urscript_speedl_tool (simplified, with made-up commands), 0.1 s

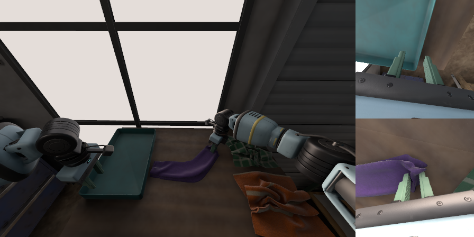R 201 536 415, -6 100 -6, 66 8 75, 19. L -288 420 200, -1 100 -1, -3 -1 -100, 40. Base. Head 0 38. Camera 551, 0 61 79, 100 0 0

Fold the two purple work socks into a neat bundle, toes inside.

right: speedl(in_tool([0.002, -0.034, 0.006, 0.00, -0.03, 0.01]), a=5)
right: rq_move(233)
left: speedl(in_tool([0.000, 0.000, 0.000, 0.00, 0.00, 0.00]), a=5)
left: rq_move(162)
set_base([0.000, 0.000, 0.00])
set_head([0.00, 0.00])
